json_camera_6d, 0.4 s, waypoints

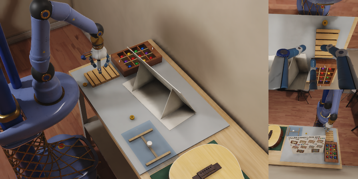R -188 -122 1858, 0 68 73, -5 -73 68, 48, tips 0 -32 147, 28 16 147, -28 16 147. Base. Camera 1441, 0 -68 -73
{"arm": {"position": [-0.188, -0.122, 1.858], "rotation": [-0.999, 0.040, -0.035, -0.053, -0.731, 0.680], "gripper": 0.048, "thumb": [0.000, -0.032, 0.147], "index": [0.028, 0.016, 0.147], "middle": [-0.028, 0.016, 0.147]}, "base": [0.000, 0.000, 0.000]}

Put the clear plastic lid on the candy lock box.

{"arm": {"position": [-0.108, -0.016, 1.783], "rotation": [-0.999, 0.034, -0.030, -0.045, -0.734, 0.678], "gripper": 0.048, "thumb": [0.000, -0.032, 0.147], "index": [0.028, 0.016, 0.147], "middle": [-0.028, 0.016, 0.147]}, "base": [0.000, 0.000, 0.000]}
